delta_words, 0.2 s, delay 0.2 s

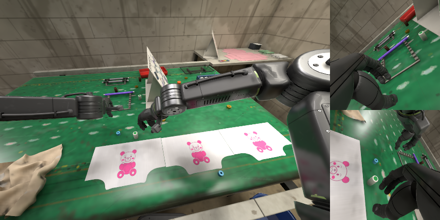R -68 359 281, 0 100 0, -87 0 50, 26, tips 13 20 104, 20 59 105, 5 59 105, -9 34 56, -18 33 50. L -258 360 385, -8 97 24, 33 26 -91, 28, tips 13 -19 104, 20 -59 105, 5 -60 105, -8 -34 56, -18 -33 50. Base. Head 0 42. Camera 464, 0 67 74, 100 0 0

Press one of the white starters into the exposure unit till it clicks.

R right 1 tipaway 0 close 1t500500500i500500500m499500499r500500500l500500500 L right 1 tipaway 0 open 1t500499500i500500500m500500500r500500499l501501500 B511505491 E499500
